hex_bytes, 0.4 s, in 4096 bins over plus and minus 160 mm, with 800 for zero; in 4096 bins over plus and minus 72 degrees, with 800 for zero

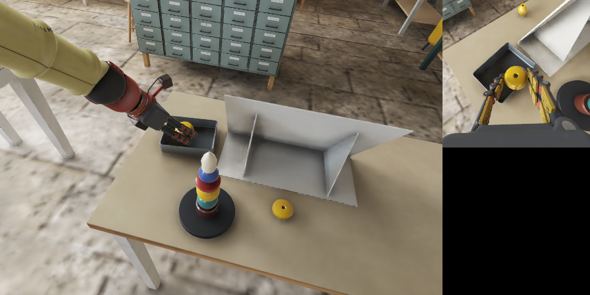R -81 501 508, 47 80 38, 64 -1 -77, 53. Camera 604, 5 74 67, 100 -6 0

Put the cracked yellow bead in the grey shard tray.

9776849C08168077E1A88
